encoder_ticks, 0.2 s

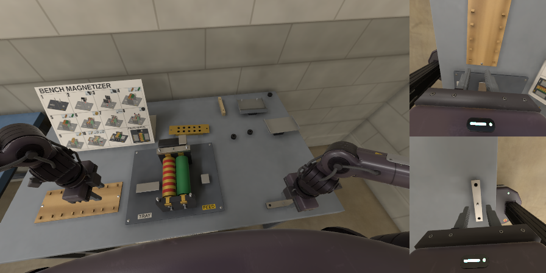R joints 90 89 -127 129 -60 -22 -147, 261 -331 879, 0 0 -100, -100 -2 0, 38. L joints 108 77 -128 123 -70 -8 -136, 350 327 943, 0 0 -100, 100 2 0, 33. Torso joints 809. Base. Camera 127 -9 1511, 58 -7 -81, -12 -99 0
3071,3059,605,3521,1367,1793,378,38,3279,2925,590,3448,1248,1961,506,33,809,0,0,2048

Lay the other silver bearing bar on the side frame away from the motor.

3049,3038,594,3500,1404,1785,369,38,3278,2924,590,3447,1248,1961,505,33,809,0,0,2048
